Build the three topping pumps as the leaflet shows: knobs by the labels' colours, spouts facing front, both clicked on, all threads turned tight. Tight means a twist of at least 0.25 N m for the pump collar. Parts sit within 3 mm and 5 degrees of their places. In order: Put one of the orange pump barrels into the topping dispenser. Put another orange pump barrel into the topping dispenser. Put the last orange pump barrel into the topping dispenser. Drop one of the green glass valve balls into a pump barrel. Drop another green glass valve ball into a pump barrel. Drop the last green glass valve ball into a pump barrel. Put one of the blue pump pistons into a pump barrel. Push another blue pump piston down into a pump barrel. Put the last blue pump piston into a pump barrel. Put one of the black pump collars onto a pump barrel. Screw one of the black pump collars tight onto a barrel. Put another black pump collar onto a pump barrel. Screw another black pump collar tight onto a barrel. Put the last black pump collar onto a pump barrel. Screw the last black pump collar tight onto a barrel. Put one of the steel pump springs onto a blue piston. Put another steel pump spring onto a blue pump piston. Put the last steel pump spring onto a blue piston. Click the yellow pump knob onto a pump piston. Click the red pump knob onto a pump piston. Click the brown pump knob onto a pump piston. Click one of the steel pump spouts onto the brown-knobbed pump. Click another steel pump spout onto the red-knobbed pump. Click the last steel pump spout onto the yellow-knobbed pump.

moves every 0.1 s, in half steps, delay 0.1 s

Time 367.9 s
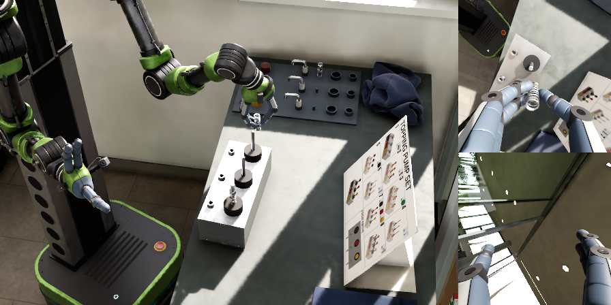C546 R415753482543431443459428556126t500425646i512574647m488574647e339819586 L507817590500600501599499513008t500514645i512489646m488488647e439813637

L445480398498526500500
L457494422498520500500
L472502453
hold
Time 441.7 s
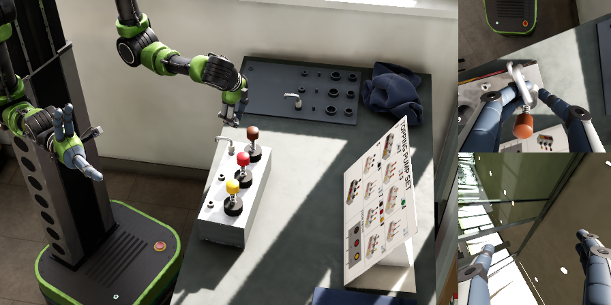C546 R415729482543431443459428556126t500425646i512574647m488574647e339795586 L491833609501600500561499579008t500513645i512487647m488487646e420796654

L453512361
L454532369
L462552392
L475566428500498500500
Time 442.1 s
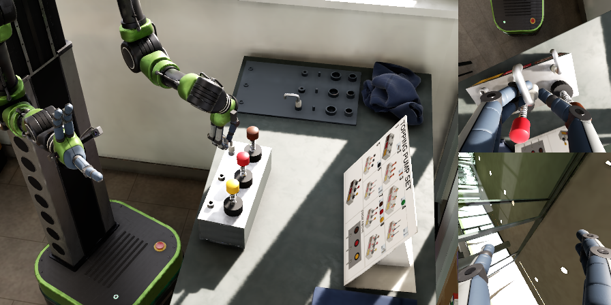C546 R415729482543431442459428556126t500425646i512574647m488574647e339795586 L484835586501600500565499576008t500513645i512487647m488487646e424794643

L487560462500496500500
L492540485
L497518497498498500500
L498504500
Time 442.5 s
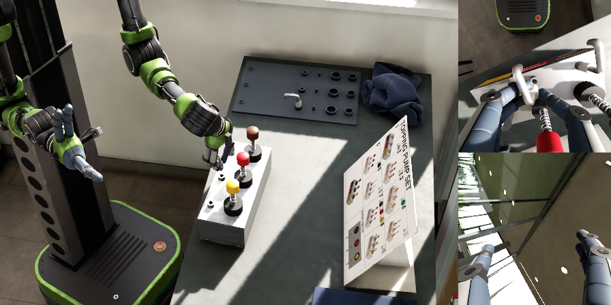C546 R415729482543431442459428556126t500425646i512574647m488574647e339795586 L480844577500600501564499577008t500513645i512487647m488487646e425792638

hold
hold
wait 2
L501500504
hold
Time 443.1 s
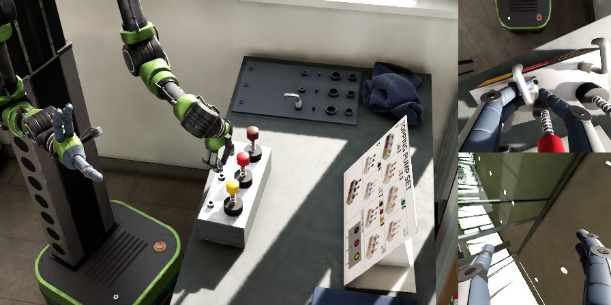C546 R415729482543431443459428556126t500425646i512574647m488574647e339795586 L480845577500600500564500577008t500513645i512487647m488487646e425792638

hold
hold
hold
L503510503499502504500
L503522505498506509500
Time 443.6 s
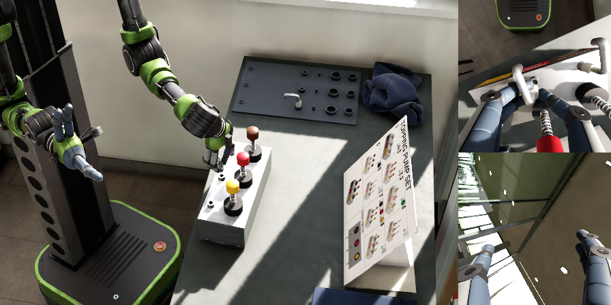C546 R415729482543431443459428556126t500425646i512574647m488574647e339795586 L480845577500600500564500577008t500513645i512487647m488487646e426792638

L503530505
L503530503
L500520502
hold
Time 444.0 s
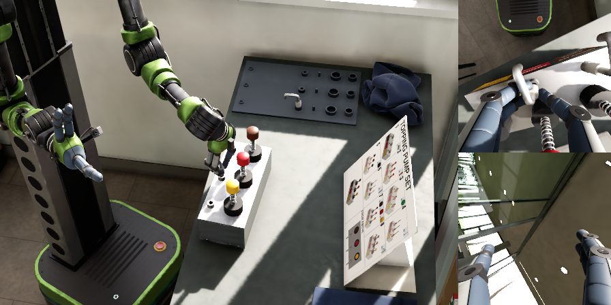C546 R415729482543431443459428556126t500425646i512574647m488574647e339795586 L481849577496600500566503575008t500513645i512487647m488487646e426792638

hold
hold
hold
L500508502500502500500t500480490i500517492m500516493
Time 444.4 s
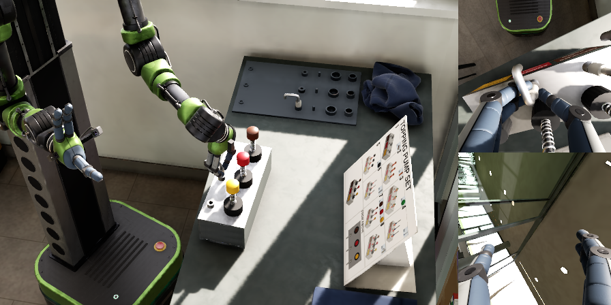C546 R415729482543431443458428556126t500425646i512574647m488574647e339795586 L481850577496600499566503575008t500513645i512488646m488487646e426792638

L500518502t500469481i500526486m500525487
L499526502t500467478i500529484m500527485
L498530500500502500500t500468479m500527485
L498532500
